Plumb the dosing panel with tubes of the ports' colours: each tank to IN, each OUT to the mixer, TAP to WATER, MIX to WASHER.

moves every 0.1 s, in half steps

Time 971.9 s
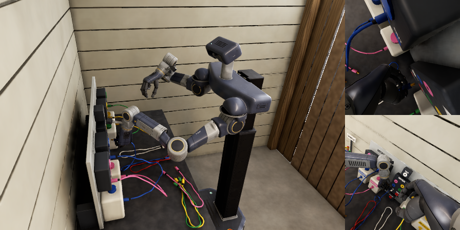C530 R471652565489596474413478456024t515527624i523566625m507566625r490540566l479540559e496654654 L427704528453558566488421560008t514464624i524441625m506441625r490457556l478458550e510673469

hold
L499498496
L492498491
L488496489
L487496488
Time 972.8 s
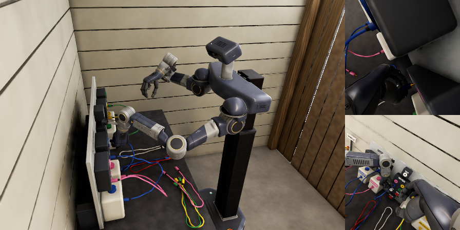C530 R471652565489596474413478456024t515527624i523566625m507566625r490540566l479540559e496654654 L423704525453558567488421560008t514464624i524441625m506441625r490457556l478458550e508671471

L492492499502496487500t503485495i498508498m500508497
L493492498502498490500t503483494i498509497m500509496
L494494500502498496500t504481493i498510497m500510496
Lt504480492i498511496m500511495
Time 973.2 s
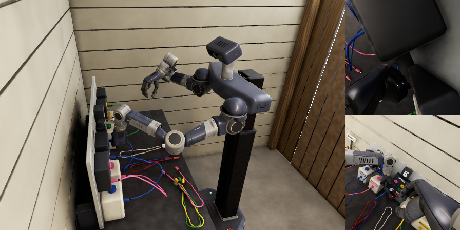C530 R471652565489596474413478456024t515527624i523566625m507566625r490540566l479540559e496654654 L422703525457561567479422559008t514463624i523440625m505441625r490457556l478458550e506668475

hold
hold
L492498497t504478491i498513495m500512494
L485498495t504476490i498514495m500513494
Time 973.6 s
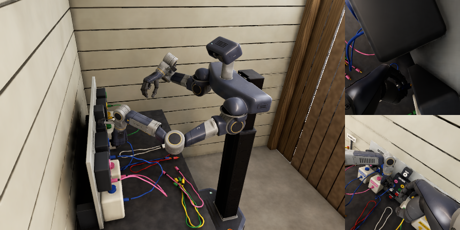C530 R471652565489596474413478456024t515527624i523566625m507566625r490540566l479540559e496654654 L422703525457561567479422559007t513463624i523441625m505440625r490457556l478458550e506668475

L482496494
L484496493t505475489
hold
hold
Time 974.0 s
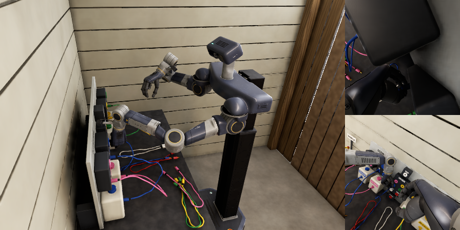C530 R472652565489596474413478456024t515527624i523566625m507566625r490540566l479540559e496654654 L421703525458561567479422559007t513463623i523441625m505440625r490457556l478458550e505667477

hold
L497498497500498503500t506473488i498515494m500515493
L507498499501500502500t505479492i498511496m500512495
L507498499500500500500t501493498i499504499m500504499
